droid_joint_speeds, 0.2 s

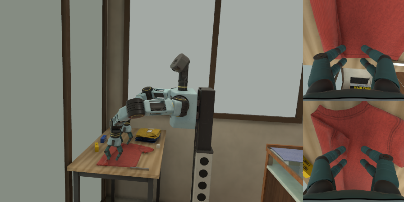R joints 92 31 -115 100 84 -66 -107, 459 -109 856, 5 -2 -100, -100 4 -5, 34, tips 18 -25 131, 19 25 131, -19 25 131, -19 -25 131. L joints 96 39 -122 100 -93 60 -117, 472 173 849, 5 0 -100, -100 -3 -5, 34, tips 19 25 131, 19 -25 131, -19 -25 131, -19 26 131. Torso joints 719. Base. Camera 110 1561 1450, 9 -98 -16, -99 -10 4

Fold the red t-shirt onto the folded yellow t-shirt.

[0.05, 0.07, 0.07, 0.10, 0.08, -0.06, 0.11, 0.70, 0.000, 0.000, 0.000, 0.000, 0.000, 0.000, 0.000, 0.000, 0.000, 0.000, 0.000, 0.000, 0.08, 0.02, 0.03, 0.08, 0.06, 0.11, 0.02, 0.69, 0.000, 0.000, 0.000, 0.000, 0.000, 0.000, 0.000, 0.000, 0.000, 0.000, 0.000, 0.000, 0.000, 0.000, 0.000, 0.00]
